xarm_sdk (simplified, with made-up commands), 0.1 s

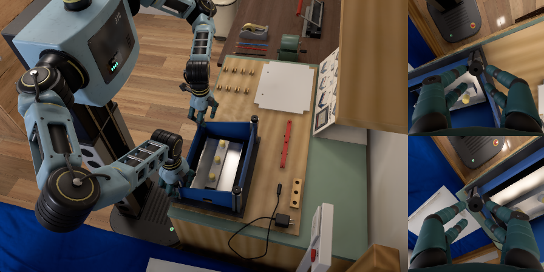R 309 -198 922, 0 0 -100, 54 84 0, 32, tips 18 -25 131, 19 24 131, -19 24 131, -19 -24 131. L 313 86 922, 0 0 -100, 38 93 0, 31, tips 19 24 131, 19 -24 131, -19 -24 131, -19 24 131. Base. Camera 588 -615 1793, -23 56 -79, 96 27 -9
right.set_servo_cartesian([308.8, -197.7, 922.2, -179.7, -0.1, 147.2])
right.set_gripper_position(246)
right.move_thumb(18.3, -24.5, 131.1)
right.move_index(18.6, 24.0, 131.2)
right.move_middle(-18.6, 23.8, 131.2)
right.move_ring(-18.6, -23.7, 130.9)
left.set_servo_cartesian([312.8, 85.5, 922.1, -179.9, -0.2, 157.9])
left.set_gripper_position(239)
left.move_thumb(19.1, 24.0, 130.6)
left.move_index(18.6, -23.6, 130.6)
left.move_middle(-18.6, -23.7, 131.0)
left.move_ring(-18.6, 23.6, 130.7)
base.move(0.0, 0.0, 0.0)

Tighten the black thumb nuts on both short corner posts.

right.set_servo_cartesian([309.1, -197.6, 921.8, -179.6, -0.1, 148.2])
right.set_gripper_position(245)
right.move_thumb(18.3, -24.9, 131.1)
right.move_index(18.6, 23.7, 131.1)
right.move_middle(-18.6, 23.9, 131.2)
right.move_ring(-18.6, -24.0, 130.9)
left.set_servo_cartesian([312.7, 85.7, 922.1, -179.9, -0.1, 159.0])
left.set_gripper_position(237)
left.move_thumb(19.2, 24.0, 130.6)
left.move_index(18.6, -23.7, 130.5)
left.move_middle(-18.6, -23.7, 130.8)
left.move_ring(-18.6, 23.6, 130.8)
base.move(0.0, 0.1, 0.0)
